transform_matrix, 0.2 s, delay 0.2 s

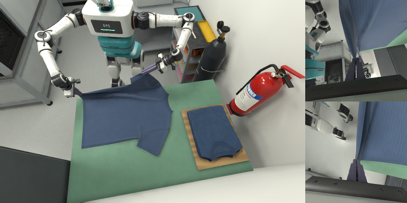R 525 -203 883, -23 -6 -97, 94 24 -24, 2. L 373 276 1011, 22 -84 -50, 97 24 3, 4. Base. Camera 1026 432 1823, -46 -7 -88, -12 99 -2
right matrix: -0.249 0.940 -0.234 0.525 0.969 0.242 -0.057 -0.203 0.003 -0.241 -0.971 0.883; gripper: 0.002
left matrix: -0.098 0.970 0.222 0.373 0.491 0.242 -0.837 0.276 -0.866 0.027 -0.500 1.011; gripper: 0.004
base: 0.000 0.000 0.000

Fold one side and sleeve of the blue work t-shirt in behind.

right matrix: -0.281 0.931 -0.232 0.531 0.960 0.274 -0.066 -0.186 0.002 -0.241 -0.971 0.884
left matrix: -0.112 0.962 0.248 0.363 0.488 0.271 -0.830 0.289 -0.865 0.028 -0.500 1.011; gripper: 0.005
base: 0.000 0.000 -0.021
